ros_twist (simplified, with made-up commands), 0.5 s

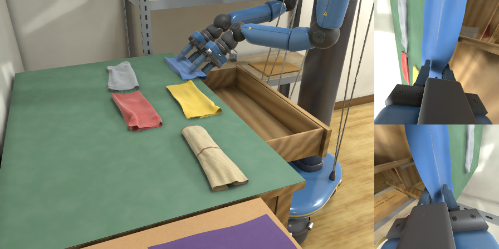R 430 -220 807, 79 -2 -62, 62 -2 79, 34. L 433 -72 808, 79 -2 -62, -62 2 -79, 34. Base. Camera 919 1103 1312, -31 -81 -50, -93 36 -2

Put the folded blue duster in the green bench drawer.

right_twist: {linear: {x: -0.011, y: 0.000, z: 0.014}, angular: {x: 0.00, y: 0.00, z: 0.00}}
right_gripper: {position: 0.010}
left_twist: {linear: {x: -0.013, y: 0.000, z: 0.014}, angular: {x: 0.00, y: 0.00, z: 0.00}}
left_gripper: {position: 0.009}
cmd_vel: {linear: {x: 0.000, y: 0.000}, angular: {z: 0.000}}
